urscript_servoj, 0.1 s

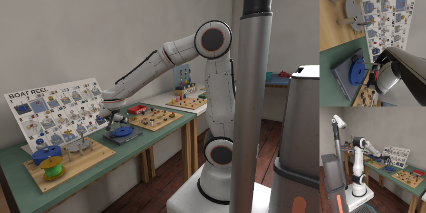R joints -25 -1 122 -89 52 32, 608 43 80, 21 -69 -69, 97 25 4, 5, tips 25 47 154, 26 83 157, 9 64 90, -14 60 80, -31 59 72. Torso joints 365. Base. Camera -160 533 426, 66 -69 -30, -74 -67 -8
servoj([-0.4375, -0.0142, 2.1302, -1.5495, 0.9108, 0.5644])
rq_move(246)
set_thumb([0.025, 0.047, 0.154])
set_index([0.026, 0.083, 0.157])
set_middle([0.009, 0.064, 0.090])
set_ring([-0.014, 0.060, 0.080])
set_little([-0.031, 0.059, 0.072])
set_torso([0.365])
set_base([0.000, 0.000, 0.0000])

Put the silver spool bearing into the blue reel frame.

servoj([-0.4377, 0.0238, 2.1656, -1.6183, 0.8884, 0.6755])
rq_move(254)
set_thumb([0.025, 0.053, 0.152])
set_index([0.026, 0.078, 0.154])
set_little([-0.030, 0.059, 0.072])
set_base([0.000, 0.000, 0.0001])
